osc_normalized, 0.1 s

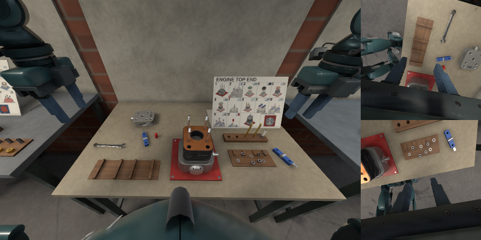R 377 -333 320, 0 0 -100, -1 -100 0, 41. L 376 290 332, -1 -1 -100, 100 -2 -1, 57. Base. Head 0 41. Camera 113 0 527, 75 0 -66, 0 -100 0

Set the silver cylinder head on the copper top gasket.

[0.000, 0.000, 0.000, 0.000, 0.000, 0.000, 0.25, -0.004, 0.056, -0.031, 0.000, 0.000, 0.000, -0.04, 0.000, 0.000, 0.000, 0.000, 0.000]
